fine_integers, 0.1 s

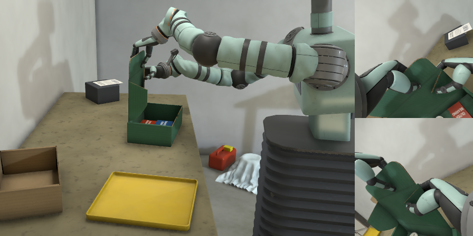R 634 -76 184, -1 99 -15, 100 1 -1, 13, tips 13 29 103, 18 52 104, 4 57 104. L 639 -53 237, 14 0 -99, -99 -1 -14, 0, tips 13 -35 104, 18 -44 105, 7 -45 105. Base. Camera 307 1300 537, 13 -93 -34, -99 -15 4
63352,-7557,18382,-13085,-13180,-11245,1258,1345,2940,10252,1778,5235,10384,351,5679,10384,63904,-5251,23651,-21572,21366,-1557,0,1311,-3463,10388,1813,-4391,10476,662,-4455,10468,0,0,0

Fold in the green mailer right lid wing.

63360,-7604,18368,-13084,-13179,-11256,0,1427,3602,10090,1778,4735,10284,351,5379,10384,63856,-5341,23488,-21567,21381,-1543,0,1573,-6015,9023,1639,-2721,9623,362,-3555,10068,1,2,0
